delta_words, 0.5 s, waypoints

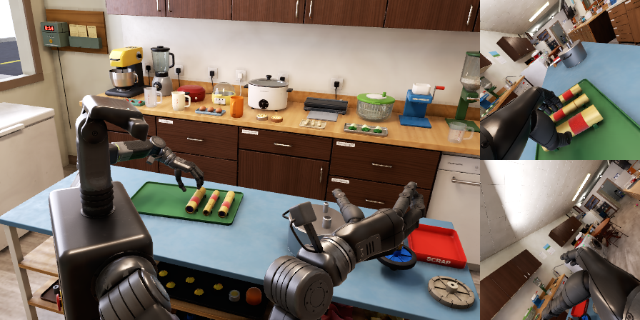R 230 297 563, 25 -12 96, 94 -23 -27, 96, tips 15 -12 123, 21 106 124, 4 106 125, -13 107 122, -28 104 102. L -181 737 1408, 30 95 -12, -93 32 19, 50, tips 15 -14 124, 21 -80 125, 4 -79 125, -13 -80 122, -27 -82 109. Base. Camera 821, 1 40 92, 100 -3 0

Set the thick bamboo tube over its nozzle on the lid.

R right 0 tipaway 0 L left 6 down 2 away 5 tipaway 0 open 1t500500500i500500500m500500500r500499500l500500500 B500500500
